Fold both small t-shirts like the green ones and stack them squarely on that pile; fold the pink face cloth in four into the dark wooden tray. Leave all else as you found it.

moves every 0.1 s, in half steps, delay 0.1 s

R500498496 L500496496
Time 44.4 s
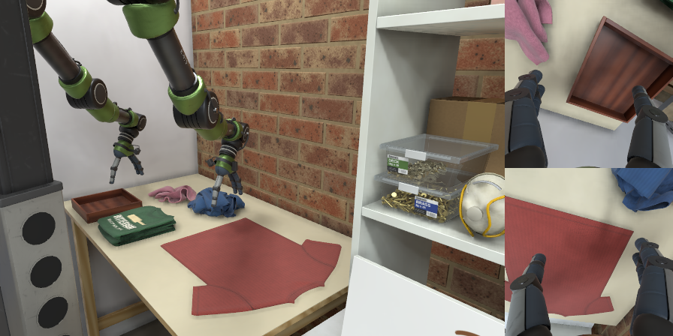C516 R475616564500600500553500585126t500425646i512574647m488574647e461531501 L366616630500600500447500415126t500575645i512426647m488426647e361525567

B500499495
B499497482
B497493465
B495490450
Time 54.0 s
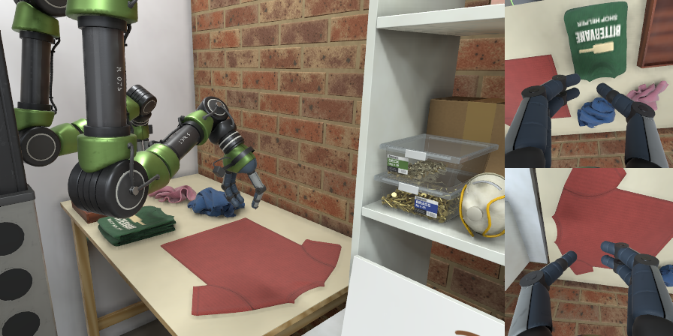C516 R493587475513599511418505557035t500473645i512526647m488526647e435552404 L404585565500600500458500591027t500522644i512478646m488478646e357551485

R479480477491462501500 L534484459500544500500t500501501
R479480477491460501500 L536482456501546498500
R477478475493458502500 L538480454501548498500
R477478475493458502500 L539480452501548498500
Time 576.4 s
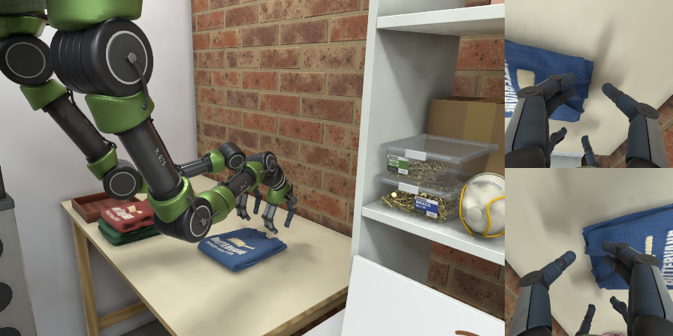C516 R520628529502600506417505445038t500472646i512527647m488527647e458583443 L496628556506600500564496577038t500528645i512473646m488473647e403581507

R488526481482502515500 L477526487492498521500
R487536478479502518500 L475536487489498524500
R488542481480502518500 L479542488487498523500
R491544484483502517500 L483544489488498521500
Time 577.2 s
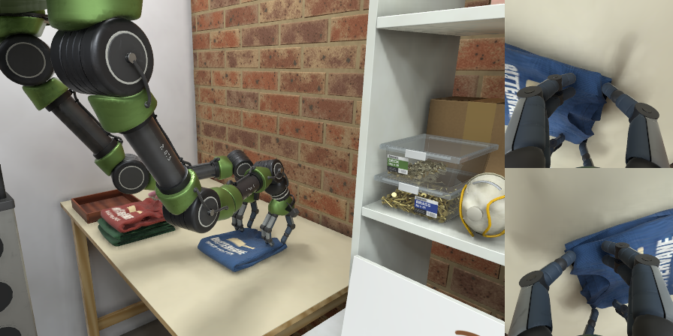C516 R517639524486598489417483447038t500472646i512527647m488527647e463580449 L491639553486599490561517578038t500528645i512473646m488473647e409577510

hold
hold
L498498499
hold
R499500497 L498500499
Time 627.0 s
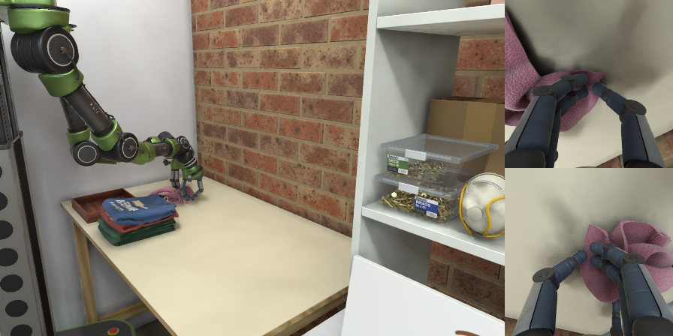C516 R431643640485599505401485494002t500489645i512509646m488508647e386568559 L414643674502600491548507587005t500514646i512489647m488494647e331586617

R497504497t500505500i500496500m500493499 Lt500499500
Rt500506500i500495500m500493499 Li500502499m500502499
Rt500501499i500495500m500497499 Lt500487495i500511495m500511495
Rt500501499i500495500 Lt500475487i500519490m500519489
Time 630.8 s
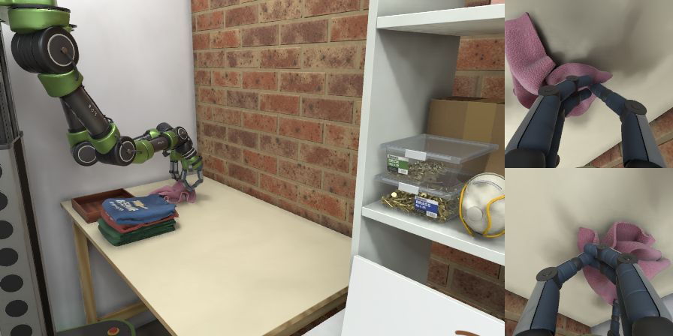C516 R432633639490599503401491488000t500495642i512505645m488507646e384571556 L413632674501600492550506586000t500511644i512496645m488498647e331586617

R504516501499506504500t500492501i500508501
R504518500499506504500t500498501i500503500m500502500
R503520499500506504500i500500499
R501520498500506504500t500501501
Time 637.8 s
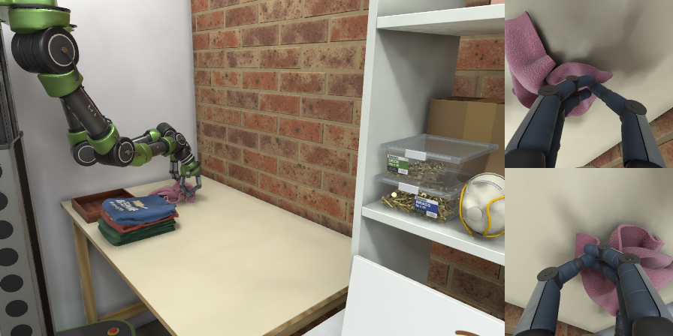C516 R431638638492600505401492491000t500501639i512502643m488502643e383571556 L413632674501600492550506586000t500511644i512496645m488498647e331586617

R504464495501492498500t500491507i500504504m500504504
Rt500492507i500503504m500502504
R501488496t500494506m500502503
Rt500502499i500496498m500495497
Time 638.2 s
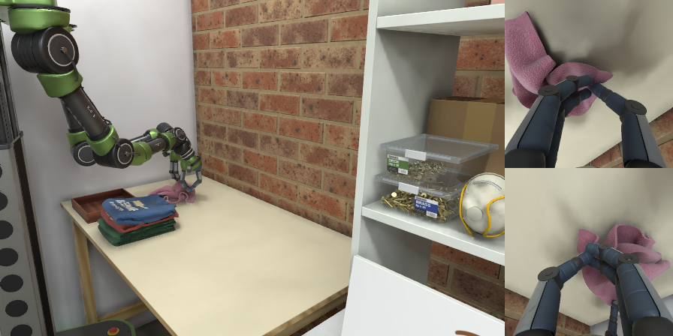C516 R431633638492600505401493487000t500498643i512504646m488504647e383572554 L413632674501600492550506586000t500511644i512496645m488498647e331586617

Rt500512493i500487494m500487493
Rt500505498i500493497m500493497
Rt500501500i500496499m500497499
R498498499500502500500t500498501i500499499m500500499
R500500500499504502500t500492501i500505500m500505500
R502502501499508502500t500487502i500511500m500511500
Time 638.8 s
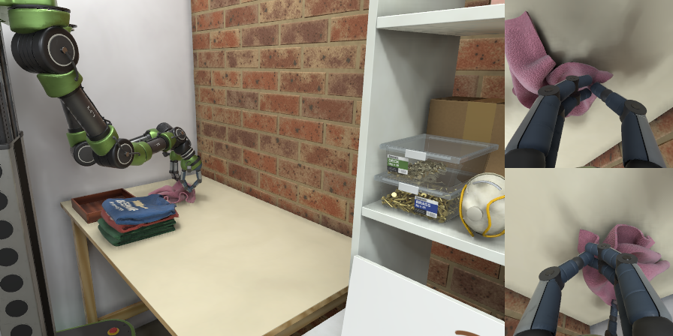C516 R432633638492600505401493487000t500498643i512503646m488503646e383572554 L413632674501600492550506586000t500511644i512496645m488498647e331586617

R502504501499508504500t500486503i500511501m500512501
R502506501497510503500t500490502m500509501
R502508501496512505500t500496501
R502512501496512505500m500501500
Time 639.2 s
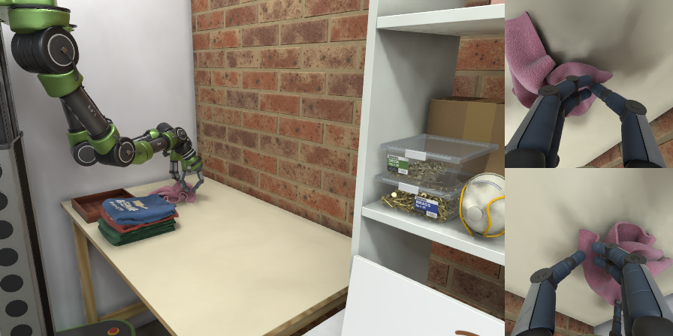C516 R432633638491599504401491492011t500485645i512513647m488514647e384571556 L413632674501600492550506586000t500511644i512496645m488498647e331586617

R500516500498512506500
R500520500498510506500t500501500i500499500m500499500
R500520500498510506500
R498522499498508506500
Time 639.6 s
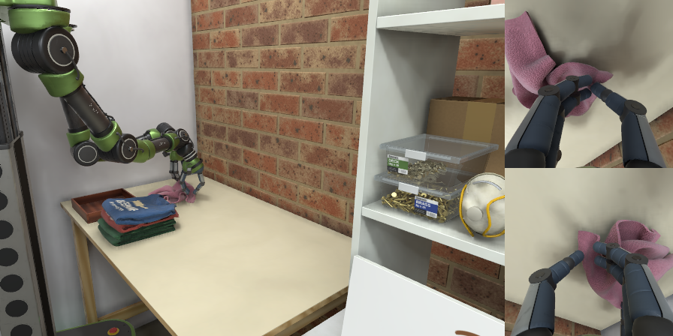C516 R432636639488599503401488498013t500484645i512514647m488515647e385569559 L413632674501600492550506586000t500511644i512496645m488498647e331586617

R496524499498508506500
R496524499500506504500
R497522501500506504500i500501500
R496518499
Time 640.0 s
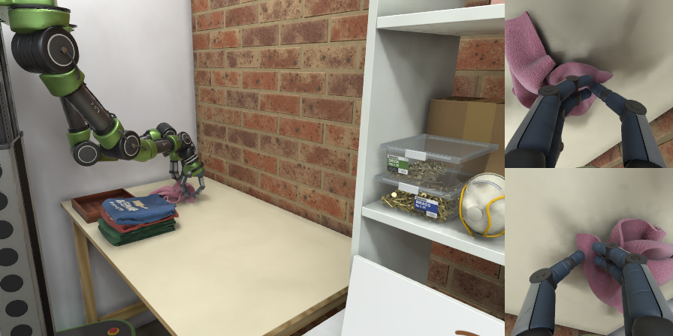C516 R432640639485599502401485503011t500485645i512513647m488514647e387567561 L413632674501600492550506586000t500511644i512496645m488498647e331586617

hold
hold
hold
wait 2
R499500497
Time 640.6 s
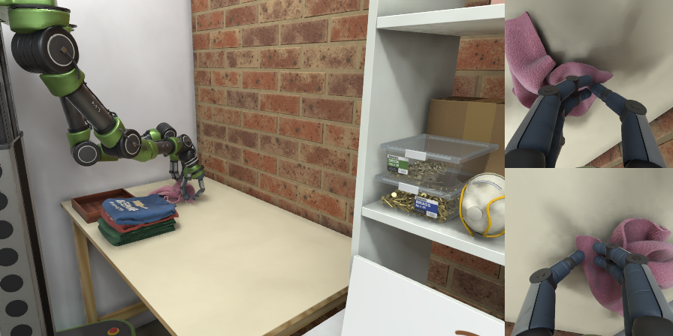C516 R432642639484599503402483505012t500485645i512514647m488514647e387566562 L413632674501600492550506586000t500511644i512496645m488498647e331586617

Rt500499500
R499502497
hold
hold
Rt500499501
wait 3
Rt500493501i500506500m500506500
R503502497501500498500t500484501i500514500m500512500
R505502498500500496500t500482500i500515500
R510502497t500483500i500508500
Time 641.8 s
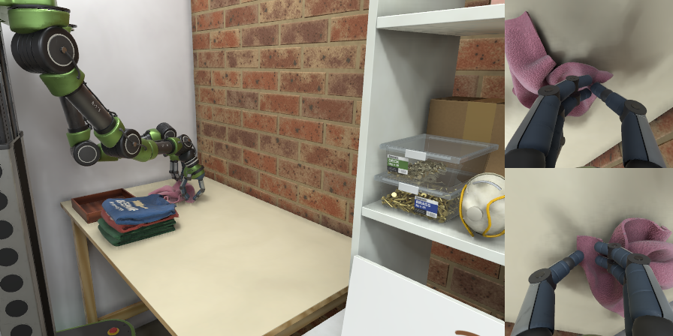C516 R432643639484599503401484505019t500482645i512519647m488518647e387566562 L413632674501600492550506586000t500511644i512496645m488498647e331586617

R510504497500500496500t500486500
R512504496500500494500i500499500
R512504496500500494500t500497501m500498500
R510504495500500494500t500508499i500494498m500493498
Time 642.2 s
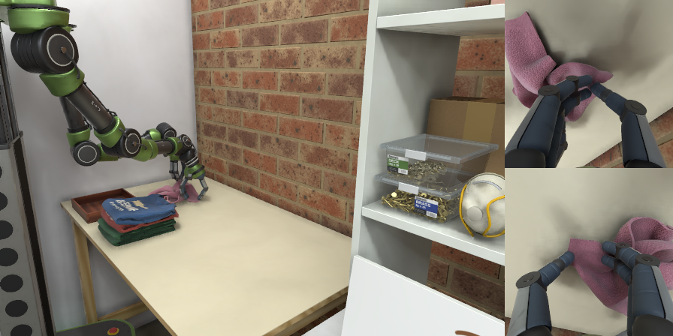C516 R433642639487599503401487505040t500469644i512527647m488526647e387566562 L413632674501600492550506586000t500511644i512496645m488498647e331586617

R510502495t500518496i500488497m500487496
R510502495500500496500t500522493i500484495m500483494
R510502495500500494500t500515496i500489497m500489497
R510500497t500504500i500495500m500496500
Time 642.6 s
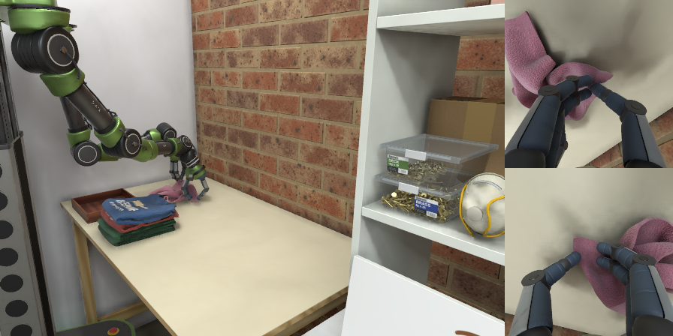C516 R435643639490599502401490505015t500484641i512517644m488515643e387566562 L413632674501600492550506586000t500511644i512496645m488498647e331586617

R508500496500500494500t500497503i500501502m500501502
R505502498t500495504m500502503
Rt500495503i500503502m500502502
Rm500502502
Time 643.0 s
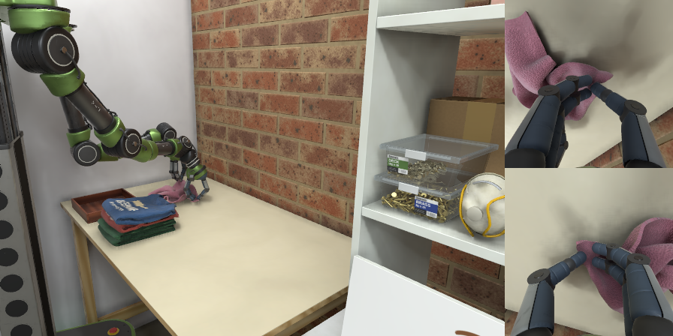C516 R437644639493600502400493505008t500487642i512513644m488511644e387566562 L413632674501600492550506586000t500511644i512496645m488498647e331586617

R499502497t500496502
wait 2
R499496497t500496502
R499494497
R497492497500498500500i500502501
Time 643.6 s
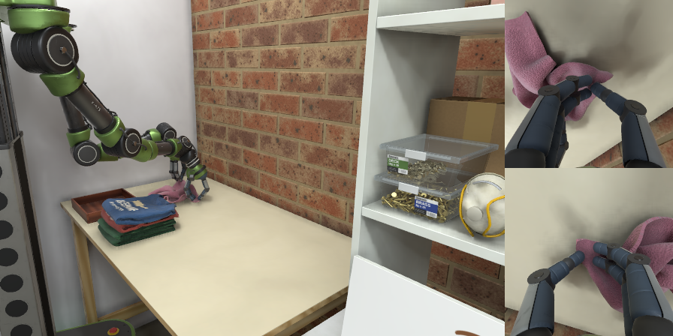C516 R437643639493600502400493505012t500485644i512515645m488512646e387565563 L413632674501600492550506586000t500511644i512496645m488498647e331586617

R497490497i500501501
R495488496
R495488496501498498500
R494488498
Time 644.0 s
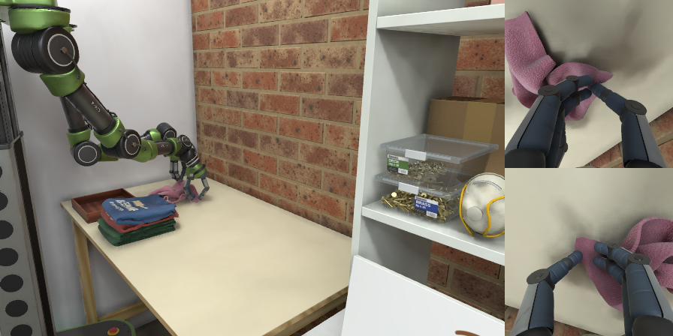C516 R437642639493600502400493504015t500482645i512516646m488513646e387566562 L413632674501600492550506586000t500511644i512496645m488498647e331586617

R494490498t500497500i500504500m500507500
R494490498500498500500t500491500i500510500m500513500
R492490497
R490490498500498500500
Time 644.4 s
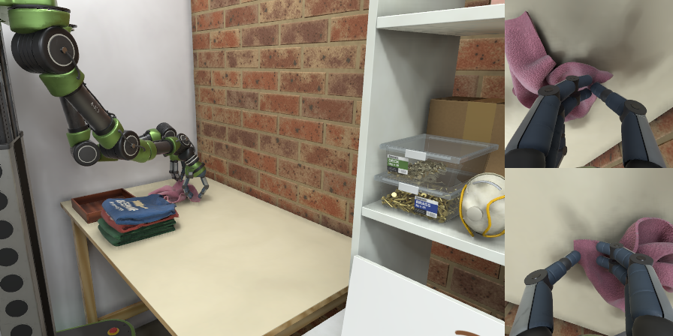C516 R436640639494600502400494503026t500477645i512521646m488520646e386567561 L413632674501600492550506586000t500511644i512496645m488498647e331586617

R488490498500498500500
R492492499
hold
hold
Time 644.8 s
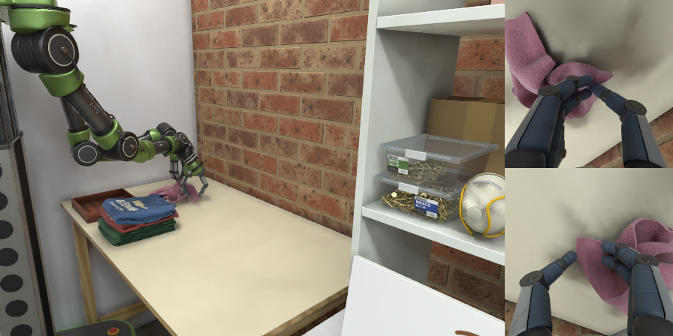C516 R435639639494600502400494502035t500473645i512526646m488526646e385568560 L413632674501600492550506586000t500511644i512496645m488498647e331586617

hold
R494498504503510503500t500502500i500499500
R490498509505518504500t500509498i500493499m500494499
R487500512505520504500t500503499i500498499m500499500
R488504510501516503500t500510497i500492498m500492499
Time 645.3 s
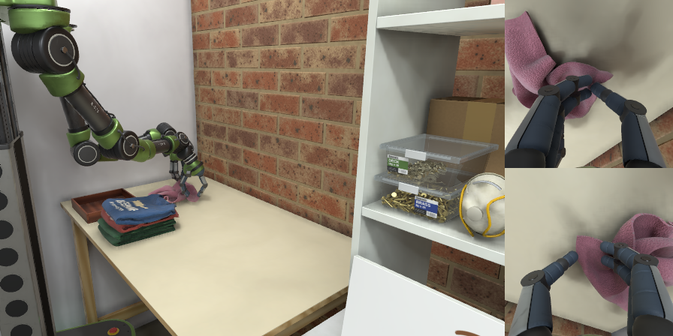C516 R434639640493600504401492507029t500477644i512523646m488524646e385567561 L413632674501600492550506586000t500511644i512496645m488498647e331586617

R490512505t500496501i500502501m500501501
R491518501
Rt500494502
R496508499
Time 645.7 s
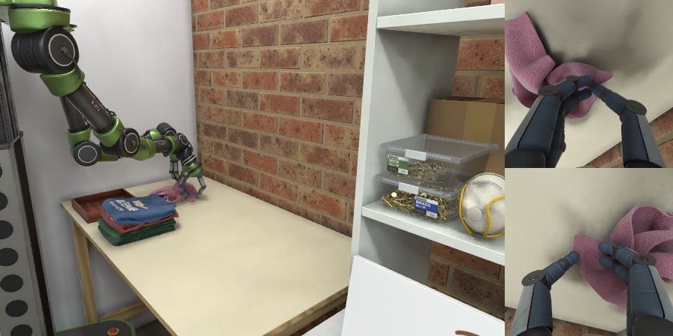C516 R432641642492600504401492513029t500476645i512523646m488523646e386565564 L413632674501600492550506586000t500511644i512496645m488498647e331586617

hold
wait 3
R499500497
R499502497
hold
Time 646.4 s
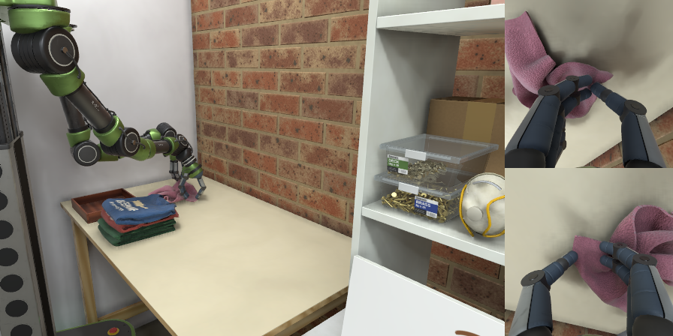C516 R432642642492600504401492513031t500475645i512524647m488523646e386565564 L413632674501600492550506586000t500511644i512496645m488498647e331586617

R499502497
R499504497
hold
hold
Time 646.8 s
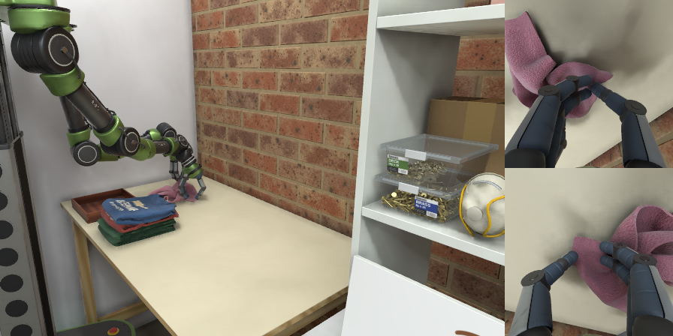C516 R432643642492600504401492513031t500475645i512524647m488524646e386565564 L413632674501600492550506586000t500511644i512496645m488498647e331586617

Rt500499501
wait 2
R499504497501500498500
R499504497500500496500
R497504497500500494500t500498501
R497504497499500491500
R497502497499500491500
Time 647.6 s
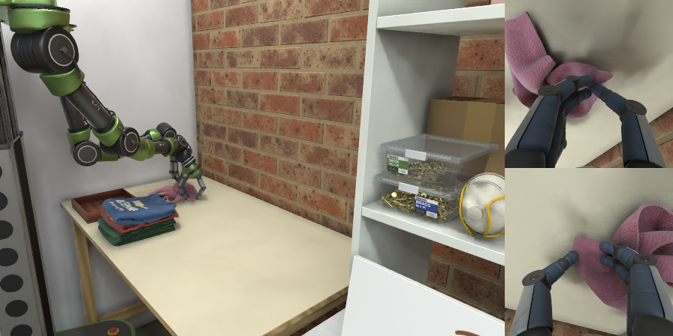C516 R432643642495600504401494513030t500476645i512524647m488524646e385565564 L413632674501600492550506586000t500511644i512496645m488498647e331586617

hold
R497504497t500498500
hold
hold
